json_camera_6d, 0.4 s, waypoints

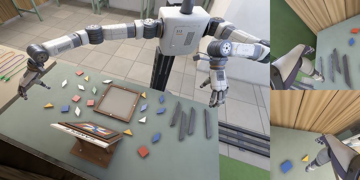R -535 13 746, 0 66 75, -80 45 -40, 96, tips 15 -12 123, 21 106 124, 4 106 125, -13 107 122, -28 104 102. L 354 26 673, -3 63 78, -11 -78 62, 96, tips 15 12 123, 21 -106 124, 4 -106 125, -13 -107 122, -28 -104 102. Base. Camera 786, 3 -63 -78
{"right": {"position": [-0.535, 0.013, 0.746], "rotation": [0.601, 0.598, -0.530, -0.799, 0.453, -0.395], "gripper": 0.096, "thumb": [0.015, -0.012, 0.123], "index": [0.021, 0.106, 0.124], "middle": [0.004, 0.106, 0.125], "ring": [-0.013, 0.107, 0.122], "little": [-0.028, 0.104, 0.102]}, "left": {"position": [0.354, 0.026, 0.673], "rotation": [-0.993, 0.072, -0.091, -0.113, -0.777, 0.619], "gripper": 0.096, "thumb": [0.015, 0.012, 0.123], "index": [0.021, -0.106, 0.124], "middle": [0.004, -0.106, 0.125], "ring": [-0.013, -0.107, 0.122], "little": [-0.028, -0.104, 0.102]}, "base": [0.000, 0.000, 0.000]}

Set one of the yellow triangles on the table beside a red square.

{"right": {"position": [-0.564, -0.002, 0.762], "rotation": [0.530, 0.672, -0.517, -0.848, 0.400, -0.348], "gripper": 0.096, "thumb": [0.015, -0.012, 0.123], "index": [0.021, 0.106, 0.124], "middle": [0.004, 0.106, 0.125], "ring": [-0.013, 0.107, 0.122], "little": [-0.028, 0.104, 0.102]}, "left": {"position": [0.354, 0.026, 0.674], "rotation": [-0.993, 0.072, -0.091, -0.113, -0.777, 0.619], "gripper": 0.096, "thumb": [0.015, 0.012, 0.123], "index": [0.021, -0.106, 0.124], "middle": [0.004, -0.106, 0.125], "ring": [-0.013, -0.107, 0.122], "little": [-0.028, -0.104, 0.102]}, "base": [0.000, 0.000, 0.000]}
